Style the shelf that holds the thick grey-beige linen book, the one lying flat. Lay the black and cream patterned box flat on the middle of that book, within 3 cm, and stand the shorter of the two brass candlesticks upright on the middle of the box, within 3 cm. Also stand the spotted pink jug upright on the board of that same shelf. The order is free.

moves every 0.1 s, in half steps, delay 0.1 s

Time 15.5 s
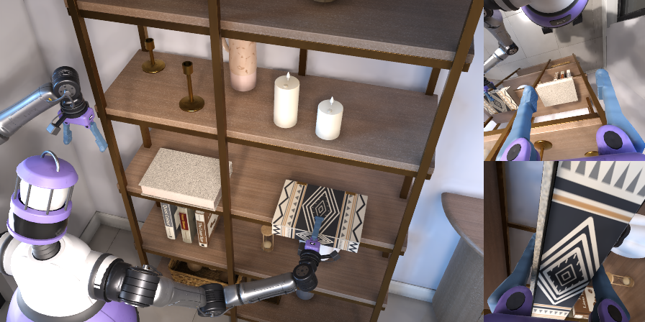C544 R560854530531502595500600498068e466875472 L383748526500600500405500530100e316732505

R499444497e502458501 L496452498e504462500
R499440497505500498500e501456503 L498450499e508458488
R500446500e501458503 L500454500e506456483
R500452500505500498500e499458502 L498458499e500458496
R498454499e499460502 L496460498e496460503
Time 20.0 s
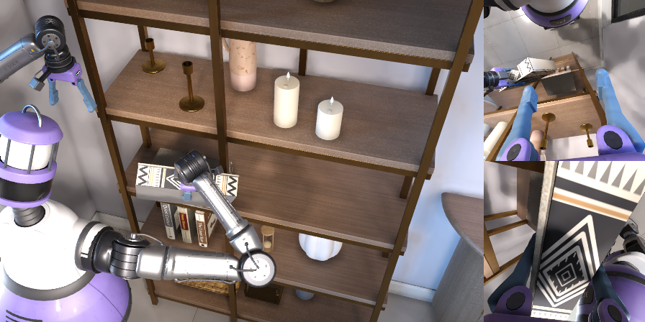C544 R451788522484586549488548413068e503787444 L383712526500600500405500530100e316696505

R425512568512508515500e477536594
R441516578521510504500e474532583
R452520586528512494500e468530576
R458524587529512488500e464530571
R461522586529512483500
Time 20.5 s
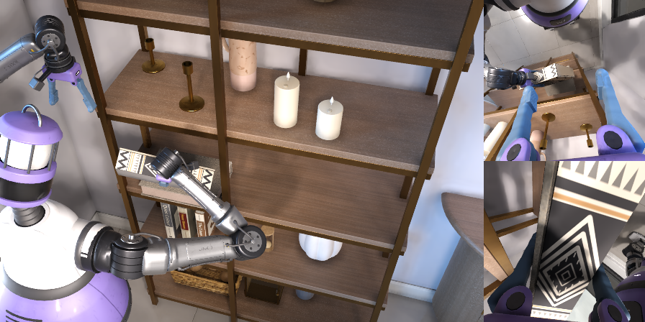C544 R432795546489575566478563425068e494799475 L383712526500600500405500530100e316696505

R463522582527514478500
R467522578525516477500
R476526566525514477500
R485534548526512480500
R494542526530510484500
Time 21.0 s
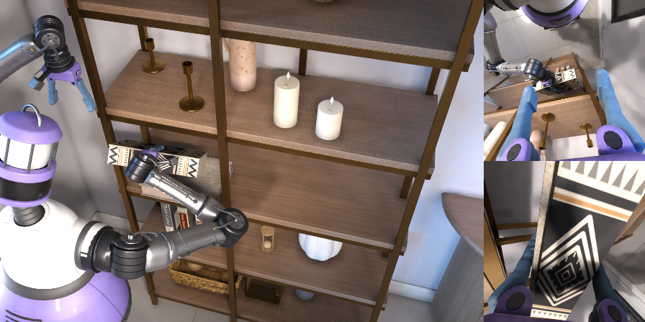C544 R424802564511559580484581443068e484804490 L383712526500600500405500530100e316696505

R504550509533508488500e493552465
R511554496535506489500e500556446
R513558491537506489500
R514558489535506489500
R513558488533506488500
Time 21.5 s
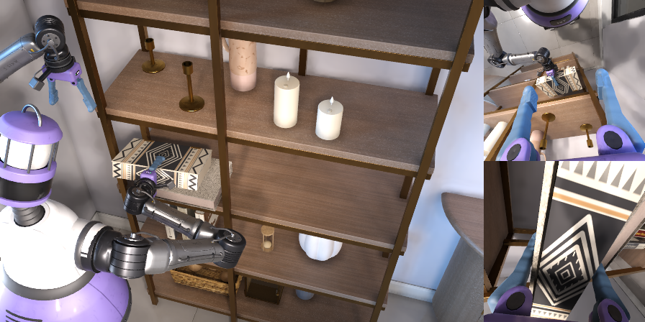C544 R425819566524525594492597476069e482820478 L383712526500600500405500530100e316696505

R512554490533506488500
R509552491532506489500
R509548491525506490500e490522479
R507542495517504493500
R507532499
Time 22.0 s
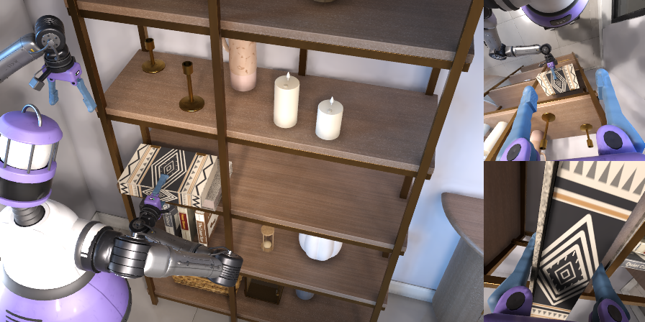C544 R427834564530500595500600500069e480827470 L383712526500600500405500530100e316696505

R504526500
R504514500501500498500
R504508500
hold
hold
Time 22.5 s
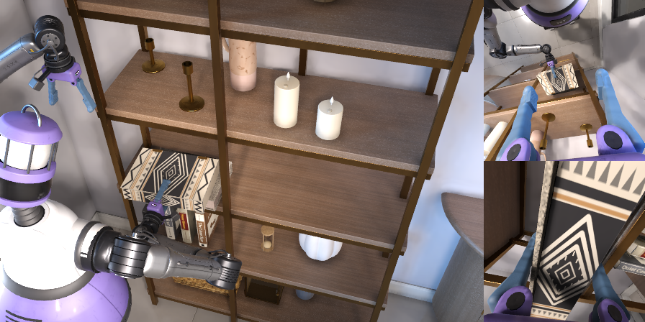C544 R428839564529497596502600503069e479828469 L383712526500600500405500530100e316696505

R502502501
hold
R500502500494502504531
hold
R500502500
R500500500
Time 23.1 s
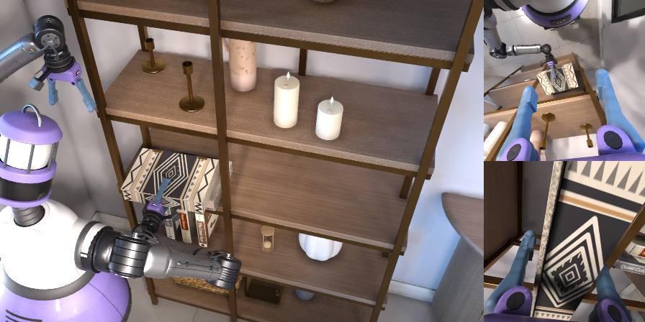C544 R429839564530499595501600501099e479828469 L383712526500600500405500530100e316696505

hold
R496500489500494500500
R495500475500488500500
R493500452500480500500
R488500431500472500500
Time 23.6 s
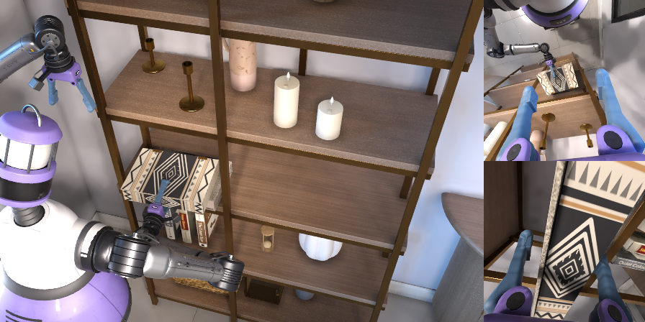C544 R428839560524499597500600500100e481827466 L383712526500600500405500530100e316696505

R485498432500472500500e545458447
R483494444500474500500
R479476471497480501500
R470456498496486500500
R469448513497490501500
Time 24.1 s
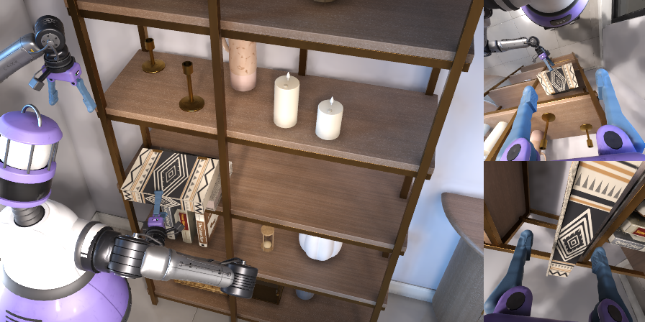C544 R422834547500502600500600498100e491817455 L383712526500600500405500530100e316696505

R474454520497492501500
R492470529497494501500
R510488539
R521498547e505484521
R526500551
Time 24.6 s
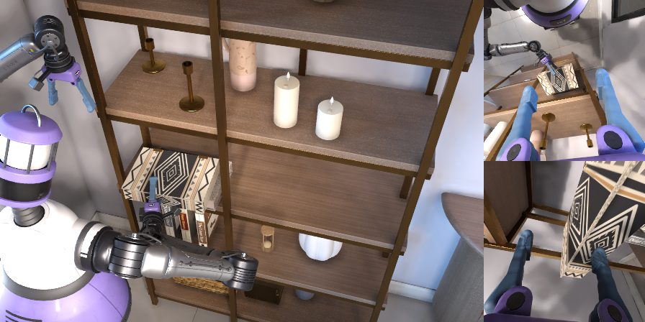C544 R420827554496503600499600497100e492815459 L383712525500600500405500530100e316696505

R526500551
R524500550
R519500539
R512500524
R507500513
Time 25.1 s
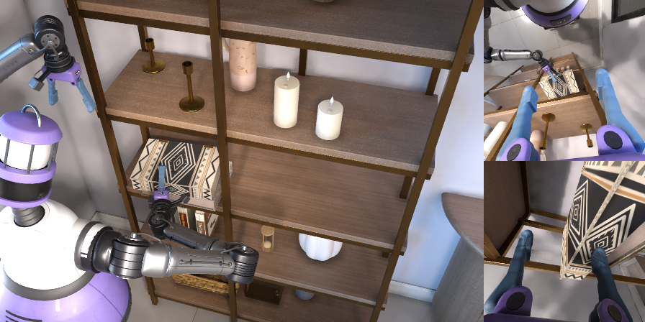C544 R426827567496503600499600497100e492812464 L383712526500600500405500530100e316696505

hold
hold
R499498493500500500468
R497494483501502498500
R488482471504506496500
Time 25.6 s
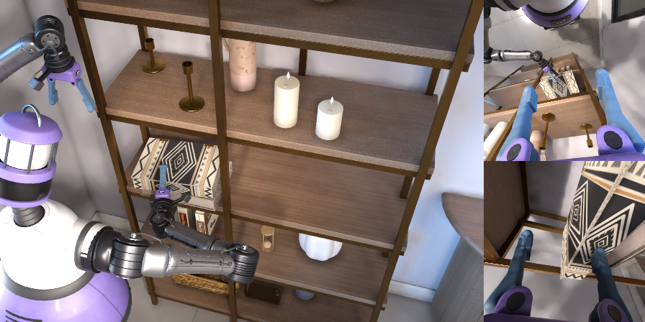C544 R426826566496503600500600497098e492812464 L383712526500600500405500530100e316696505

R473464469507512490500
R457438478510520480500e468526554
R446414491510526471500e450530587
R445396502509524460500e442518601
R452384511511520447500e448492604
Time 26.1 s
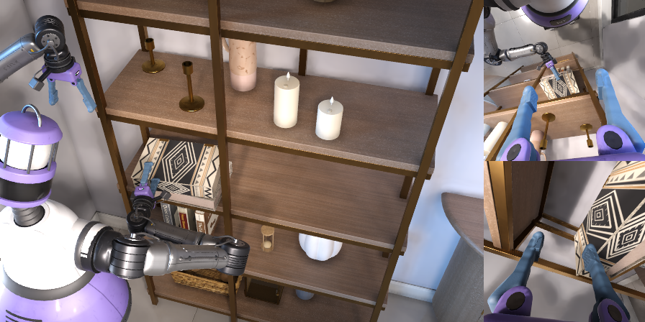C544 R415807561514493599523597503068e482818480 L383712526500600500405500530100e316696505

R461378519509514437500e461460599
R469374522507512429500e475432588
R473372522507512428500e481414578
R472372524507514429500e483404570
R477382533502514434500e485400555
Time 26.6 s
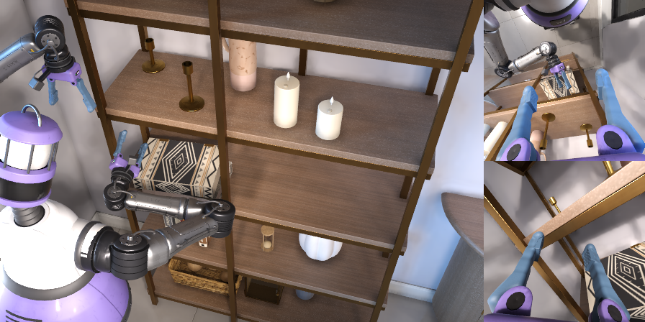C544 R406772567517476596578563502068e475799504 L383712526500600500405500530100e316696505

R484394546498514438500
R497414568490508448500 L500500500
R509436589482504460500
R519456608475500469500
R524468620472496475500
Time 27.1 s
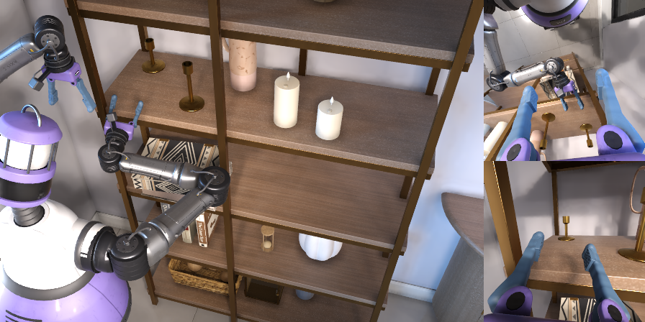C544 R405751585514478597597524492068e473779510 L383712526500600500405500530100e315696505

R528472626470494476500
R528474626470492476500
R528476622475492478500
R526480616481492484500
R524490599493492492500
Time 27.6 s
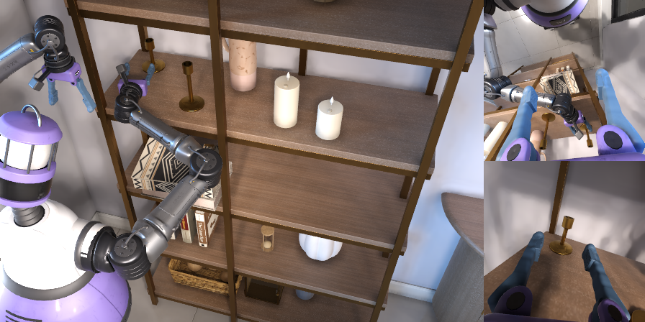C544 R412743619506501600600500494068e469763513 L383712526500600500405500530100e315696505

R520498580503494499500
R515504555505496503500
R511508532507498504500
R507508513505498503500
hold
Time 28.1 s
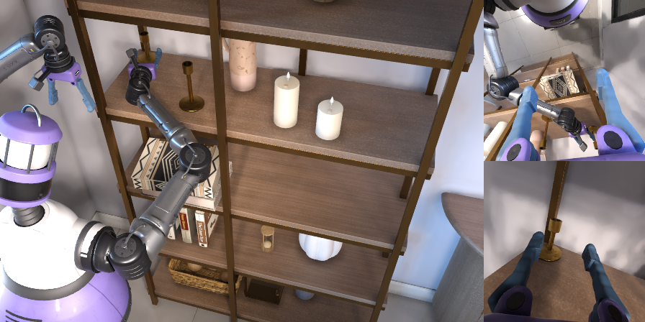C544 R416741635502498600600499498068e461762518 L383712526500600500405500530100e315696505

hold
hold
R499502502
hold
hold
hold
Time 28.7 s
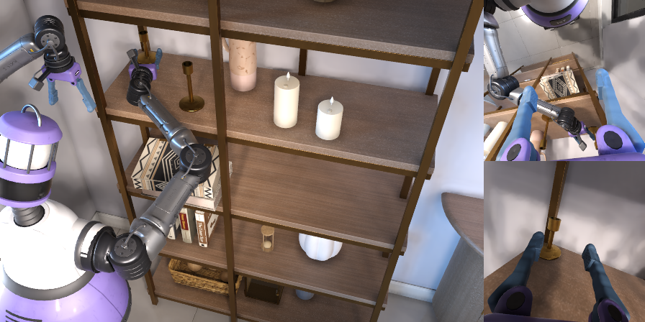C544 R416742635502498600600499498068e461763518 L383712526500600500405500530100e315696505

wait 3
R500500487500500500532 L500506513500500496460
R500498469 L501514530498500490460e473504536
R500496442 L499524555497502480460e455508553
R499496419 L500534580495502470466e440512557
R502494398502498501500 L493538597494498463500e425522568
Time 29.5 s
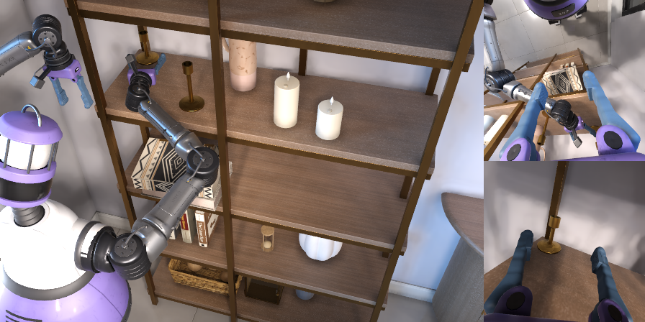C544 R416741625502498600600499498100e466763515 L383717535511599498406511531060e310696511

R509490386504494500500e570496441 L484540606493492461500e414534582
R521490383506486496500 L469532610491484460500
R535488383512478495500 L456524610490476461500
R547486385517470493500 L444518606488470462500
R555484387521466495500 L439512603485466463500e412542527
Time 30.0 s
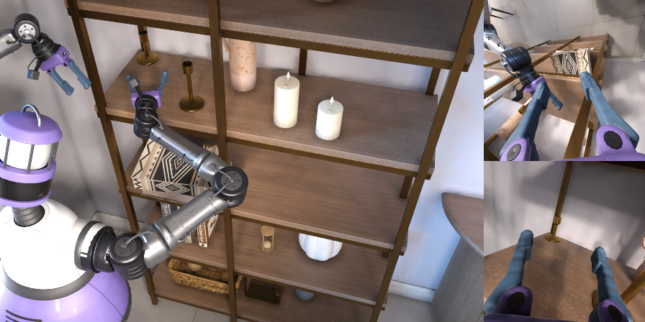C544 R421739594489491599599496511100e487764495 L375726565547588495413547515054e286706530

R560484387522464496500 L438510605484464465500e422542521
R560484387522464496500 L443510603484464465500e435546523
R558484395521466497500 L467514596483466467500e457540523
R556484403520468501500 L492514588483468471500
R565488407514472498500 L519516586481464470500
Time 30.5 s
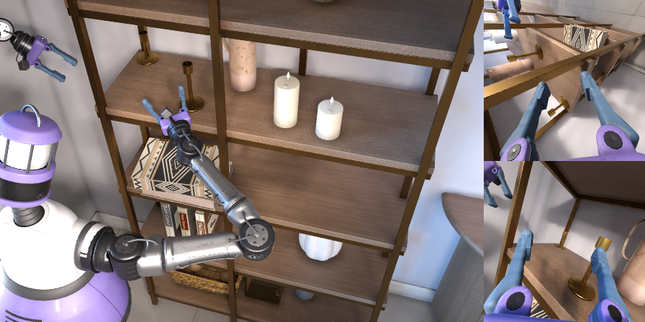C544 R439734561456471585590488542100e504775449 L362729595576565503437574476054e267720540

R578492412505474494500 L547518589478460469500
R592488421498476490500 L566520592477460466500e537518534
R603488433489478486500 L575520592477460466500
R606494446484482483500 L576522592478460464500
R596498457484486483500 L579522592477460461500
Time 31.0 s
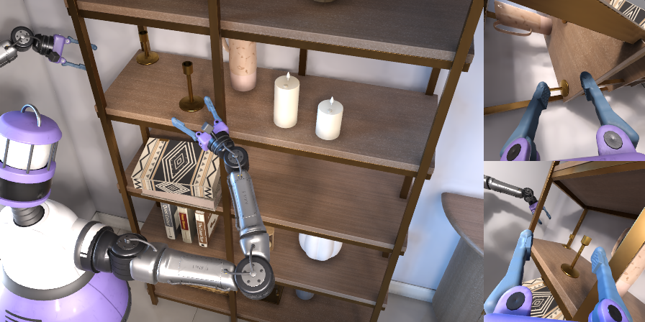C544 R461731542438478575579482559100e502772426 L376734618587544521474578444054e274725547

R571498466488490487500 L571520585475462461500
R545498478493494492500 L562518576475464461500
R523496489496498496500 L549512563473464460500
L538508548472464459500
L528506539470464458500
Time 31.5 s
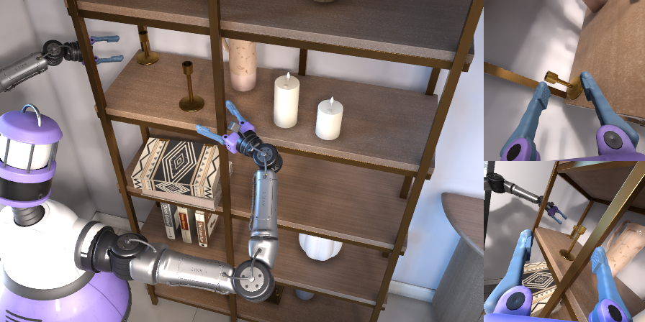C544 R475731535432490573573480566100e501771423 L393739639588519544524562425054e288734557

L522504531470466458500
L519504530471468456500
L518506531472468452500
L515504528477472457500e522540518
L512504524481478461500e520550522
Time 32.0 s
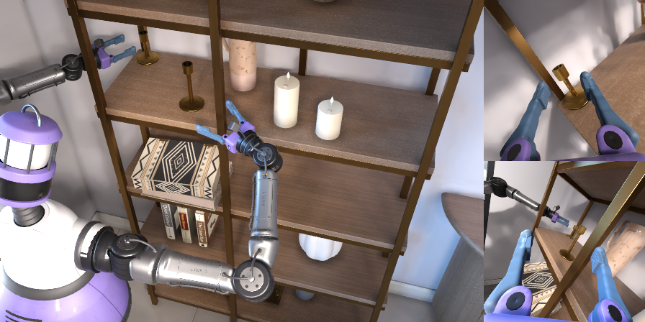C544 R475731535432490573573480565100e501771424 L399741649572499569568516429054e296741561

R500500500 L508504520488484471500
L505500512494490481500
L502498505498496490500
hold
L498500499500500500500
